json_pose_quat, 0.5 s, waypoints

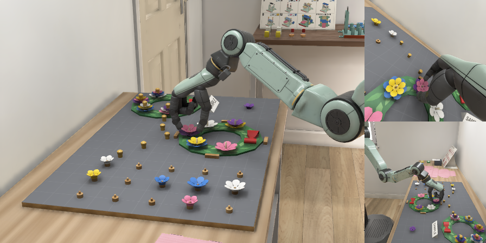R 696 -340 49, 4 0 -100, 99 -12 3, 24, tips 20 25 148, 20 84 150, 8 53 87, -13 48 77. Camera 461 947 550, 18 -92 -35, -98 -18 -3
{"arm": {"position": [0.696, -0.340, 0.049], "rotation": [0.012, 0.747, 0.664, 0.013], "gripper": 0.024, "thumb": [0.020, 0.025, 0.148], "index": [0.020, 0.084, 0.150], "middle": [0.008, 0.053, 0.087], "ring": [-0.013, 0.048, 0.077]}}

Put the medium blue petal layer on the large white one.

{"arm": {"position": [0.686, -0.298, 0.082], "rotation": [0.013, 0.750, 0.661, 0.014], "gripper": 0.036, "thumb": [0.020, 0.018, 0.148], "index": [0.019, 0.094, 0.150], "middle": [0.008, 0.053, 0.089], "ring": [-0.013, 0.048, 0.079]}}
